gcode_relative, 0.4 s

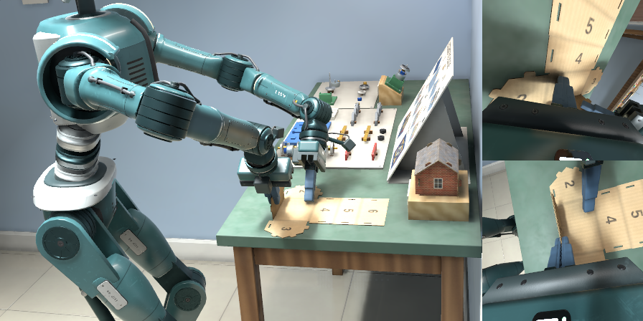R 409 -141 843, 14 48 -86, 96 -27 0, 1. L 490 -90 816, -17 -56 -81, -22 -78 59, 0. Base. Camera 410 -1577 1476, -4 94 -35, 100 1 -10

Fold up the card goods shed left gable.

T1 G91 G1 X0.0 Y0.0 Z0.0 A0.0 B0.0 C0.0 S0.1
T2 G91 G1 X7.2 Y61.8 Z19.6 A6.8 B-2.0 C-0.1 S0.0
